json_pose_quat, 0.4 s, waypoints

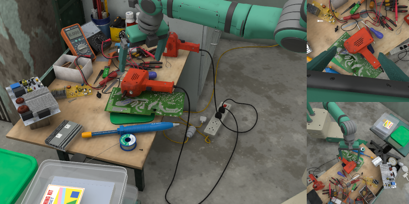R 177 -668 178, 5 -33 -94, -100 -3 -4, 128. Camera 568 198 817, -34 -67 -65, -88 47 -2
{"arm": {"position": [0.177, -0.668, 0.178], "rotation": [0.102, 0.707, -0.687, 0.134], "gripper": 0.128}}

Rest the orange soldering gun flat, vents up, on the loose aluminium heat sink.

{"arm": {"position": [0.184, -0.704, 0.058], "rotation": [0.101, 0.692, -0.700, 0.143]}}
